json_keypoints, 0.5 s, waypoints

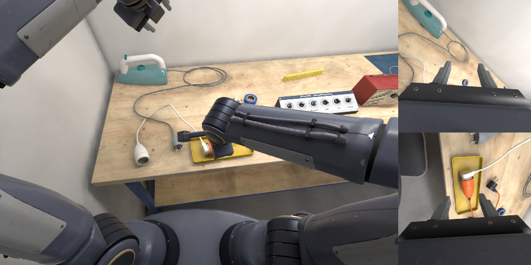R 341 -48 154, 35 -2 -94, 91 24 34, 61. L 553 110 425, 76 -12 -64, 41 -68 61, 56. Camera 44 1 629, 58 1 -82, 1 -100 0
{"right": {"points": [298.2, -45.9, 265.9, 303.8, -57.4, 139.9, 377.2, -38.0, 167.3]}, "left": {"points": [461.7, 124.7, 502.2, 568.1, 84.0, 448.4, 537.2, 136.2, 402.0]}}

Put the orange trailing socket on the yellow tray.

{"done": true}
